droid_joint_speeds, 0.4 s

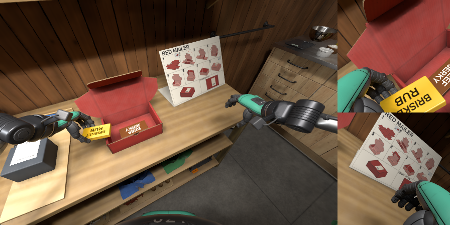R joints 32 88 -49 129 35 -31 52, 452 -259 1008, 28 10 -96, 91 28 30, 72, tips 15 3 125, 21 90 126, 4 90 125, -12 91 122, -28 92 108. L joints -23 48 19 135 44 -69 38, 384 299 983, 5 -25 -97, -98 -18 -1, 50, tips 16 -13 124, 21 -79 125, 4 -79 125, -12 -78 122, -27 -75 109. Torso joints 345. Base. Head 0 45. Camera 97 0 1402, 68 0 -73, 0 -100 0

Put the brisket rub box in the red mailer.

[0.00, -0.01, 0.00, -0.01, 0.01, 0.00, -0.01, 0.25, 0.000, 0.000, 0.000, 0.000, 0.000, 0.000, 0.000, 0.000, 0.000, 0.000, 0.000, 0.000, 0.000, 0.000, 0.000, 0.01, 0.00, -0.01, -0.01, 0.00, 0.00, 0.00, 0.63, -0.003, 0.001, 0.000, 0.000, 0.000, 0.000, 0.000, 0.001, 0.002, 0.000, 0.002, -0.002, 0.000, 0.000, 0.000, 0.000, -0.015, -0.004, -0.516, 0.00, 0.00]
